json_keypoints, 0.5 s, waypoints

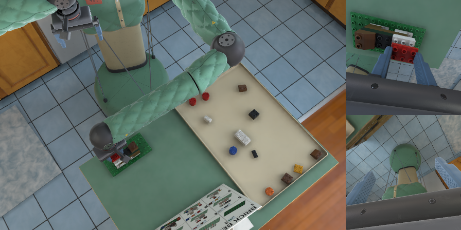R 490 -84 449, 0 0 -100, 0 -100 0, 110. L 782 -84 115, 0 0 -100, 39 -92 0, 41. Camera 1204 78 1335, -40 7 -91, 22 97 -3
{"right": {"points": [489.3, -83.9, 569.2, 489.8, -18.8, 449.3, 489.8, -148.8, 449.2]}, "left": {"points": [782.3, -83.7, 234.9, 793.5, -111.7, 114.8, 770.0, -55.8, 114.9]}}

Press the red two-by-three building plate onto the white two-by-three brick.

{"right": {"points": [489.1, -83.3, 569.4, 489.8, -18.5, 449.3, 489.7, -148.5, 449.5]}, "left": {"points": [781.9, -84.0, 220.6, 785.6, -93.4, 100.6, 777.9, -75.0, 100.6]}}
